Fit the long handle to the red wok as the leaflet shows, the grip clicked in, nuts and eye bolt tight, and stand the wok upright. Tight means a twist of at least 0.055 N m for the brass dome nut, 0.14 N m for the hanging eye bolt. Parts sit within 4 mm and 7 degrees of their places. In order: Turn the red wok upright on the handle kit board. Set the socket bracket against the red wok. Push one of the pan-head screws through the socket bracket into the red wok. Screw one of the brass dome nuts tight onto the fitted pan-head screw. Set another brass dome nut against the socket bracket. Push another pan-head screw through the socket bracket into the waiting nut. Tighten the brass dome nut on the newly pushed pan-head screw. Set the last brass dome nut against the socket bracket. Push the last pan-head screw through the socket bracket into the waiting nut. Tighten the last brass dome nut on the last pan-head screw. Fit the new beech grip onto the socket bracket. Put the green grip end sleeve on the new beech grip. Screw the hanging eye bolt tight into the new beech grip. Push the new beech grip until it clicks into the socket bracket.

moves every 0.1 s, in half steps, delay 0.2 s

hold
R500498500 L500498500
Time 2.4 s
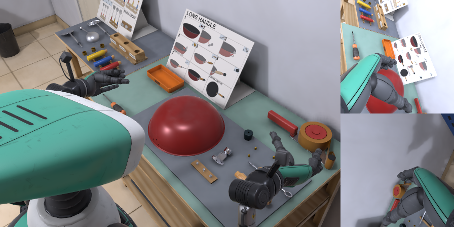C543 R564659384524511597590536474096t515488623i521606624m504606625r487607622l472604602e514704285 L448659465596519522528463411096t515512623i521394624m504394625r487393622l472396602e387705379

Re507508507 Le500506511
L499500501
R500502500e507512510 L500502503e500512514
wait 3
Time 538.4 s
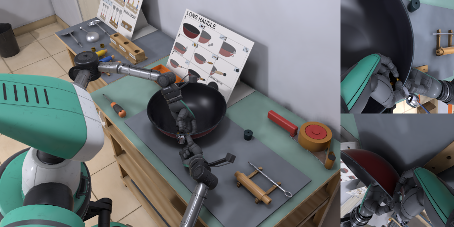C543 R497718450461472588511593534000t519536606i521554608m506545563r490543556l478542551e469721326 L497719451498537407456416468004t520467606i520441608m506455562r490457556l478458551e403680515

L499496499503462596500t499500500i499498500m500501505r500502504l500500503
L497496497503462596500m500501506
L499496496502472575500t499500500i500499499m500500506r500501503l501502505
L500496497500488538500t499500500i500500499m500500505r500502503l500501503
L499498499500498511500r500501503
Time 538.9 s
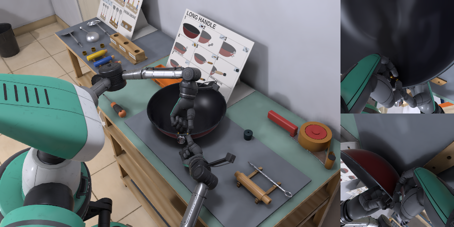C543 R497718450461472588511593534000t519536606i521554608m506545563r490543556l478542551e469722326 L497718451498538408546418465004t519466606i519439608m506456568r490459560l478458554e426690510

Ll500500501
hold
L500498500r500499501
Lt499499500i499502500m500500503r500500503l501501503
L500498500500500497500t500496500i500505500r500500503
L499498499500502494500t500496500
L499498499500502494500i501505500
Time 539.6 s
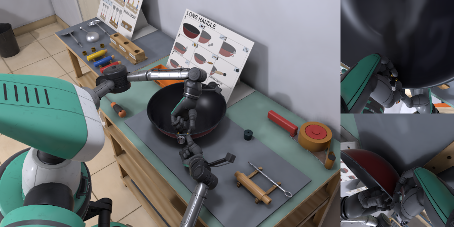C543 R497718450461472588511593534000t519536606i521554608m506545563r490543556l478542551e469722326 L497718451497538408555423467004t518466606i518439608m506456572r490460564l478460557e431691508

L499500499500502494500t500503500i501505500
L499500499498512469500t500502499i500501499
L500502500498526433500t500498498i500503498m500500498r500500499l500500499
L499500501498536414500t500496498i500503498m500500497r500500497l500500497
L499500501499538408500m500500497
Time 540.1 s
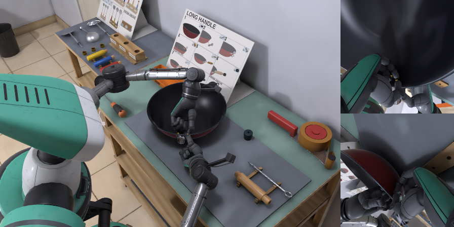C543 R497719450461472588511593534000t519536606i521554608m506545563r490543556l478542551e469722326 L497718451497538407544417465000t518466607i519445608m506456574r490460566l479461560e428691509

L500500500499538408500t500496498i501504498m500500497r500500497
L500500500498536411500t500495498i501505497m500500497r500500497l501499498
L500500500499524438500i501506497m500500497l501499498
Lt500494498i501507497m500500497r500499498l500499498
Li501507496m500500497r500499498l500500498
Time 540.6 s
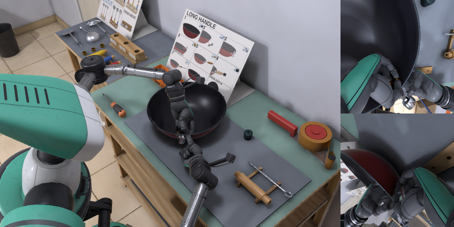C543 R497718450461472588511593534000t519536606i521554608m506545563r490543556l478542551e469722326 L497719451496538408458415467000t518464605i519445607m506456570r490460562l479460556e407683515

Lt500495498i501506497m500500497r500499498l500500498
Lt500497499i501504498m500500497r500499498l500499498
Lt500498499i501503498m500500499l500500499
L500498500t500499500i500501500m500500501r500500501l500500501
Lt500501500i500499500m500500502
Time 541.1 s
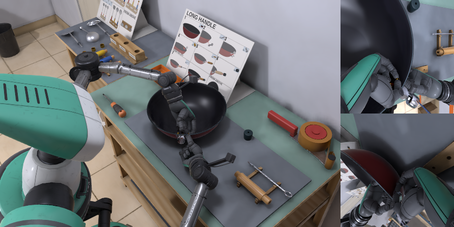C543 R497718450461472588511593534000t519536606i521554608m506545563r490543556l478542551e469722326 L497719451497538408448421469000t518464606i519445608m507456565r490459559l479459553e404680515

Lt500501500i499498500
Lt500502500i500498500
Lt500503500i500498500
hold
Lt500501500
